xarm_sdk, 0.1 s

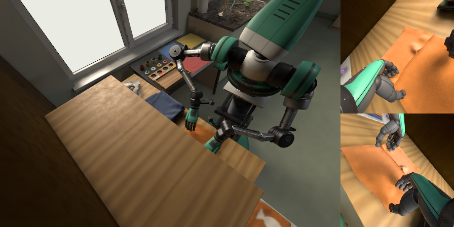R 389 -160 29, -2 1 -100, 92 38 -1, 52, tips 15 13 124, 21 80 125, 4 80 125, -12 81 122, -27 83 109. L 475 17 45, -20 4 -98, -95 22 21, 52, tips 15 -14 124, 21 -80 125, 4 -81 125, -12 -81 121, -28 -83 109. Base. Camera 879 112 949, -41 -41 -81, -65 76 -6
right.set_servo_cartesian([389.0, -159.8, 29.3, -179.5, -1.0, 112.4])
right.set_gripper_position(460)
right.move_thumb(15.0, 13.2, 124.1)
right.move_index(20.8, 79.8, 125.1)
right.move_middle(4.2, 80.5, 125.0)
right.move_ring(-12.4, 80.7, 121.9)
right.move_little(-27.4, 82.8, 109.1)
left.set_servo_cartesian([474.5, 17.2, 45.2, 168.1, -0.5, -103.1])
left.set_gripper_position(457)
left.move_thumb(15.3, -13.7, 124.2)
left.move_index(20.8, -79.9, 125.2)
left.move_middle(3.8, -80.6, 125.1)
left.move_ring(-12.4, -80.6, 121.5)
left.move_little(-27.6, -82.7, 109.5)
base.move(0.0, 0.0, 0.0)

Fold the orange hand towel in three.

right.set_servo_cartesian([389.4, -159.9, 26.9, -179.5, -1.0, 112.4])
right.move_thumb(15.0, 13.2, 124.2)
right.move_index(20.8, 80.0, 125.1)
right.move_middle(4.2, 80.5, 124.9)
right.move_ring(-12.4, 80.9, 121.9)
right.move_little(-27.5, 82.5, 109.0)
left.set_servo_cartesian([477.5, 15.9, 40.5, 167.9, -0.6, -102.8])
left.set_gripper_position(460)
left.move_thumb(15.4, -13.5, 124.2)
left.move_index(20.8, -80.4, 125.2)
left.move_ring(-12.4, -80.7, 121.5)
left.move_little(-27.6, -82.9, 109.5)
